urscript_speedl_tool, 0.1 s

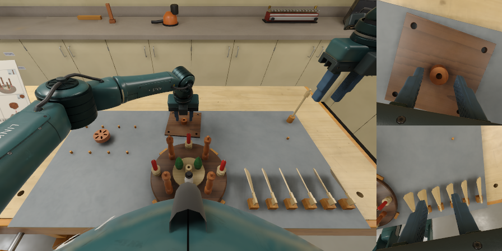R 333 230 312, 0 100 0, 100 0 -1, 36. L -18 471 483, 0 98 18, 100 0 0, 46. Base. Head 0 47. Camera 521, 0 73 68, 100 0 0

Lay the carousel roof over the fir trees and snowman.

speedl(in_tool([0.000, 0.000, 0.000, 0.00, 0.00, 0.00]), a=5) # right
rq_move(171) # right
speedl(in_tool([0.004, -0.009, 0.044, 0.00, 0.00, 0.00]), a=5) # left
rq_move(149) # left
set_base([0.000, 0.000, 0.00])
set_head([0.00, 0.00])
